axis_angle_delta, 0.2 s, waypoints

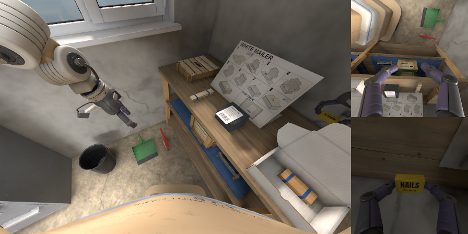R 409 -668 130, 16 -24 -96, 83 56 0, 56, tips 0 -36 146, 0 36 146. L 365 167 181, 17 -24 -96, 82 57 0, 50, tips 0 33 146, 0 -33 146. Base. Head 0 52. Camera 99 -2 532, 61 0 -79, 0 -100 0

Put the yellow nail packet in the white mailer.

right position: 0.4 3.8 2.2; rotation: 0.01 0.01 1.00 10.1; gripper: 4.1; thumb: 0.0 0.5 -0.1; index: 0.0 -0.8 -0.1
left position: 0.0 0.0 0.0; rotation: -0.31 -0.15 0.94 0.5; gripper: 5.0; thumb: 0.0 0.0 0.0; index: 0.0 0.0 0.0
base: 0.0 0.0 0.0
